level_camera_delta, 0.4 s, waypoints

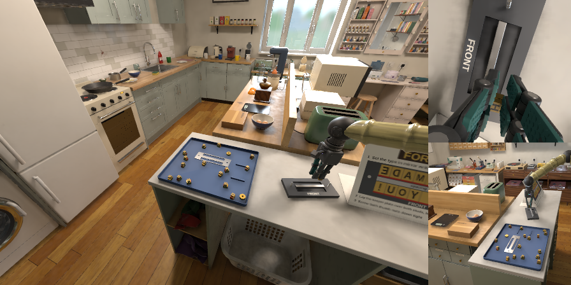R 459 543 516, -2 100 -1, 2 1 100, 13. Base. Camera 1506, 0 59 81, 100 0 0

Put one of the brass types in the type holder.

R510515499500499500494 B500500500
